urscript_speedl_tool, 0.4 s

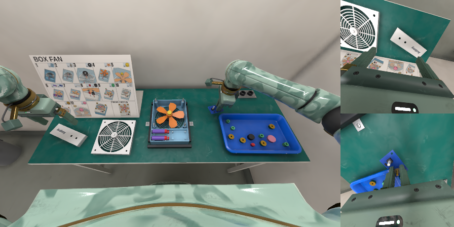R 239 490 345, 0 100 1, 15 -1 99, 14. L -437 421 224, 0 100 0, -100 0 0, 110. Base. Camera 563, 0 85 53, 100 0 0

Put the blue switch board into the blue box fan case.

speedl(in_tool([0.181, -0.187, -0.065, 0.01, 0.01, 0.29]), a=5) # right
rq_move(255) # right
speedl(in_tool([0.000, 0.000, 0.000, 0.00, 0.00, 0.00]), a=5) # left
rq_move(0) # left
set_base([0.000, 0.000, 0.000])
